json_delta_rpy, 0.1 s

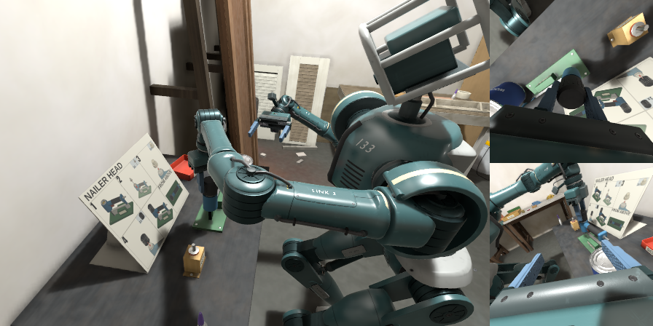R 338 -291 836, 31 91 -27, 93 -35 -10, 110. L 490 -37 776, 0 0 -100, 78 62 0, 45. Base. Camera 340 617 1271, 6 -85 -52, -99 -11 5

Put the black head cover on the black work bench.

{"left": {"position": {"x": 0.0, "y": 0.0, "z": 1.0}, "rotation": {"roll": 0.0, "pitch": 0.0, "yaw": 11.7}, "grip": 0.32}}
